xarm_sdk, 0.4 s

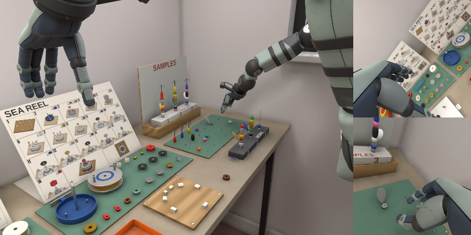R 635 -376 872, 37 21 -91, 50 -86 0, 15, tips 13 20 105, 13 59 106, 6 36 62, -8 34 55. L 435 503 1198, -1 0 -100, -100 0 1, 81, tips 13 10 103, 18 -89 104, 3 -89 105, -11 -90 102. Base. Camera 107 697 1294, 56 -75 -36, -81 -59 -3
right.set_servo_cartesian([634.9, -376.2, 872.3, 179.9, -25.0, 30.3])
right.set_gripper_position(155)
right.move_thumb(12.7, 20.3, 104.8)
right.move_index(13.0, 58.8, 105.9)
right.move_middle(5.7, 36.4, 62.4)
right.move_ring(-8.3, 33.7, 55.0)
left.set_servo_cartesian([435.1, 503.4, 1198.0, 179.6, 0.1, -90.0])
left.set_gripper_position(850)
left.move_thumb(12.6, 10.3, 103.3)
left.move_index(17.7, -89.0, 104.3)
left.move_middle(3.3, -89.5, 105.3)
left.move_ring(-10.5, -90.1, 102.1)
base.move(0.0, 0.0, 0.0)

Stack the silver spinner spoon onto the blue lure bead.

right.set_servo_cartesian([683.8, -371.7, 820.6, 179.6, -25.2, 30.3])
right.move_thumb(12.9, 19.8, 104.8)
right.move_index(12.5, 58.1, 105.8)
right.move_middle(5.7, 36.4, 62.5)
right.move_ring(-8.3, 33.6, 54.7)
left.set_servo_cartesian([435.3, 503.5, 1197.9, 179.6, 0.1, -90.0])
base.move(0.2, 0.1, 0.0)
